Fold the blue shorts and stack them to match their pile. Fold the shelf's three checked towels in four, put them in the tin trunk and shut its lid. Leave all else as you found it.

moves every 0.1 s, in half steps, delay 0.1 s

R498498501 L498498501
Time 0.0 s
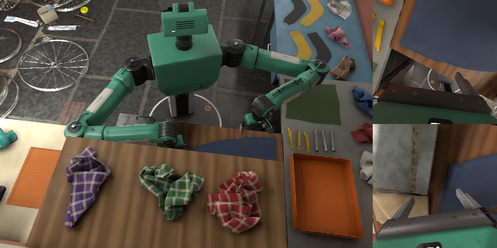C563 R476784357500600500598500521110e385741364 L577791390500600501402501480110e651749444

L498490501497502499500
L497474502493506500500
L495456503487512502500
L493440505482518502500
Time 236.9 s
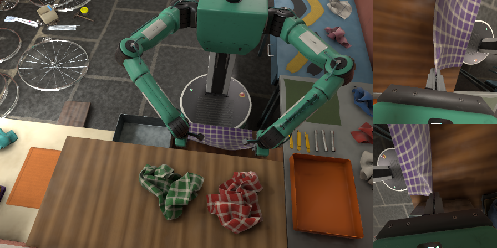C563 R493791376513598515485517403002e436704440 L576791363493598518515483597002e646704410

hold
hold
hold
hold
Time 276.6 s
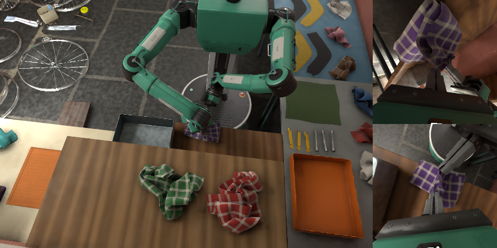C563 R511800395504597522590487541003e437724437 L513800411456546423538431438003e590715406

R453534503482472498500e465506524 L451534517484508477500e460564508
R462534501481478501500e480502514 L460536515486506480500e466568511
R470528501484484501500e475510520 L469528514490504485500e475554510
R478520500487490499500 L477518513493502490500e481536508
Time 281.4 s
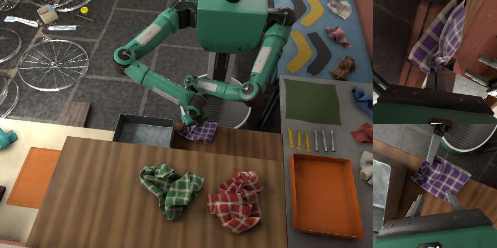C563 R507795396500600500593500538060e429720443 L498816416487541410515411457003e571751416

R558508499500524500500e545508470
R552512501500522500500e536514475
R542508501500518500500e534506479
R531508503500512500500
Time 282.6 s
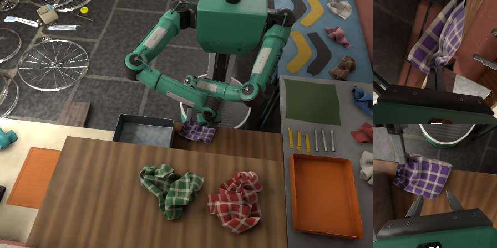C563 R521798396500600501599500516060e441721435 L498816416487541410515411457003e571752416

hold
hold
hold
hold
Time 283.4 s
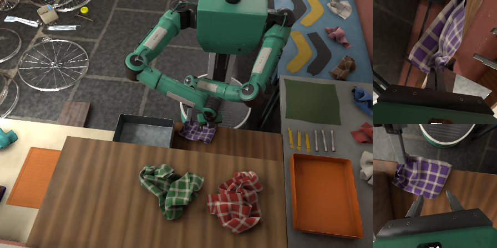C563 R522798395500600501599500516060e441721434 L498816416487541410515411457003e571752416

R506510505499520503500
R506514505501526504497 L501498502500500500515
R506516505501528504500
R506518505501530504500
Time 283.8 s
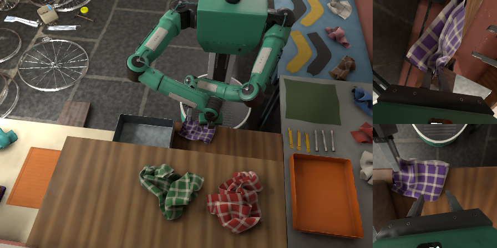C563 R523801396498600501600502499057e443722434 L498816416487541410514411457018e571752416

R507516507501528504500
R507516507501528504500 L502498503
R507516507501528504500 L505494511
R505518507501528504500 L505488521
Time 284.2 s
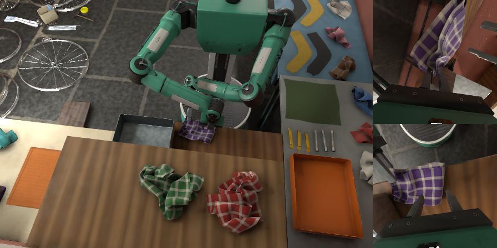C563 R524805397495600502597505478057e445724432 L498816416487541410514411457018e571752416

R505518507501530504500 L506482534
R506518505501528504500 L508480543500500500503
R506524505499518503500 L515478540502502503500
R505530504500508500500 L523476530503504508506
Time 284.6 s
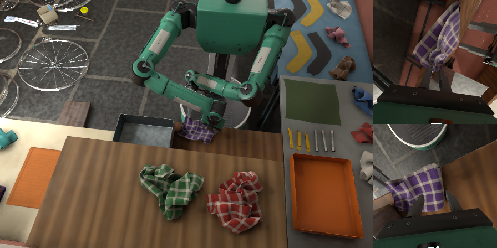C563 R525809398492600504591509459057e448726431 L499813424486541410514411457021e570752417

R504532502 L532476519506506513500
R501530502 L540478512510508518506
R501524502 L544478508511508519500
R503516501 L542476508508508519505
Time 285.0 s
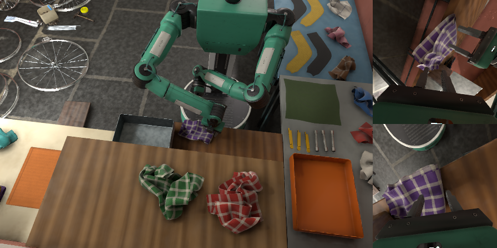C563 R525816398493600504590508457057e449730431 L506808427477545414521416451033e576750413

R501506502 L538478506508508516500
L533482506507508514500
R501498502 L525486505506506513500
L518490505504504509500
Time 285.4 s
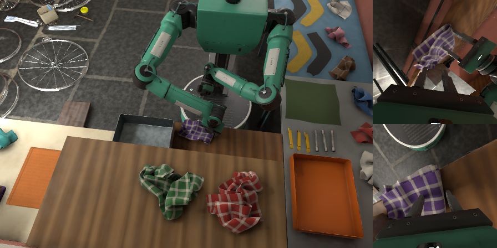C563 R525818398493600504590508457057e449731431 L514804428467547418528422444038e588747408

L509494503
L504498502500500500503
hold
hold
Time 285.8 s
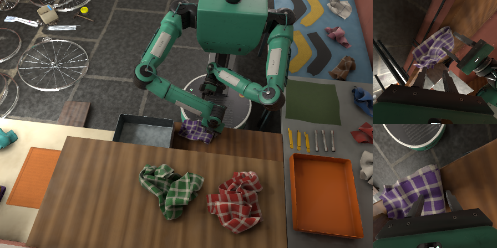C563 R525818398493600504590508457057e449731431 L515803429465547419529424443041e592746407

L501498502
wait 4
L503498501
hold
hold
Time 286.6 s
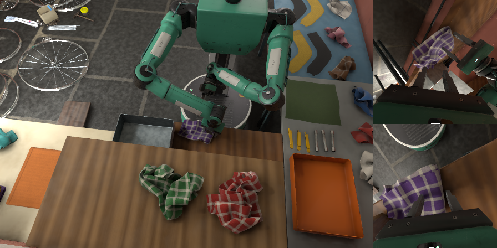C563 R525818398493600504590508457057e449731430 L516803429465547419529423443041e592746407

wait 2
R501500502
R501502502
R499504503
R499504503
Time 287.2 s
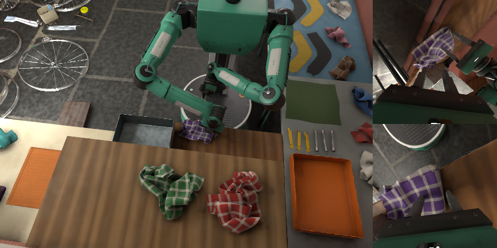C563 R525818398493600504590508457057e449732430 L516803429465547419529423443041e592746407

R501504502
R501502502500500500488
hold
hold
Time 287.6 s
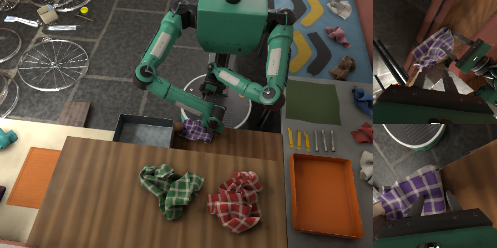C563 R525819398493600504590508457047e449732431 L516803429465547419529423443041e592746407

hold
R501500502498500501490
R501502502
R501504502500500500497
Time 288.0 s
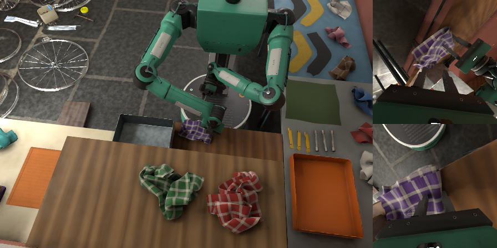C563 R525819398493600504590508457035e449732431 L516803429465547419529423443041e592746407

hold
hold
hold
R501502502500500500490
hold
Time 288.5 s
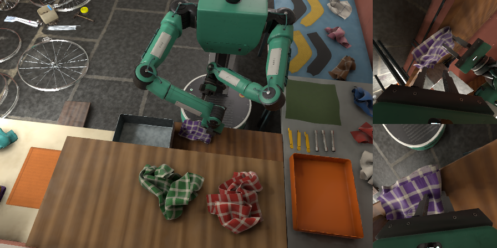C563 R525819398493600504590508457032e449732431 L516803429465547419529423443041e592746407

hold
hold
R501502502500500500490
R501502502500500500490
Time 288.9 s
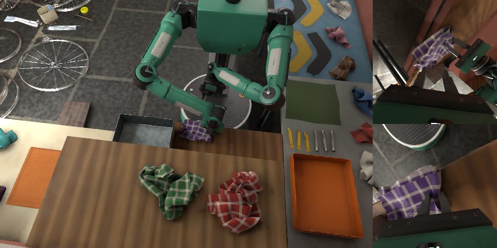C563 R525819398493600504590508457014e449732430 L516803429465547419529423443041e592746407

R501504502500500500497
hold
R501502502500500500494
R501502502500500500494
hold
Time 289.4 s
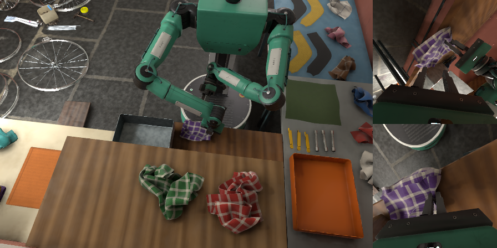C563 R525819398492600504590509457008e450732430 L516803429465547419529423443041e592746407

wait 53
R501498502499500498500 L517500496506498505500
R500494500498500497500 L535500488512494511500
R498488497497500495500 L556500479518492519500
R495480496497500495500 L570500474523490523500
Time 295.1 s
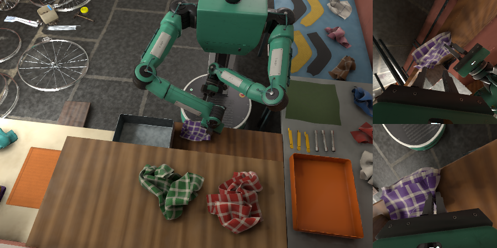C563 R525819398494600504590507457007e449732431 L519803427464549421533427440041e597746406

R495478496497502495500 L577500471525490526500
R496478498495502493500 L577500471525490526500
R496478498495500493500 L577500471527488525500
R495476496 L574500474526488524500
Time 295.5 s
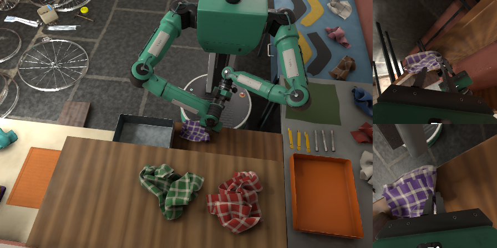C563 R524815397498600501590502456006e445730433 L534803421460557428550447431041e625745405

R495478496499498498500 L565498475525484522500
R494480495 L555496477522480519500
R491480494500498500500 L543496478522476514500
R491478497 L537496480524474510500
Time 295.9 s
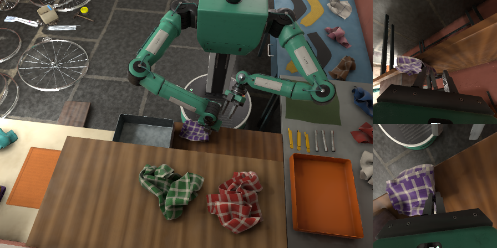C563 R523811396500600500590500457006e442728434 L548803415459563434565470430041e650743411

R492478496500498500500 L534494482523472509500
R494478495 L532492483523470509500
R494478495500498500500 L532492483523470509500
R492478496 L532494483523472509500
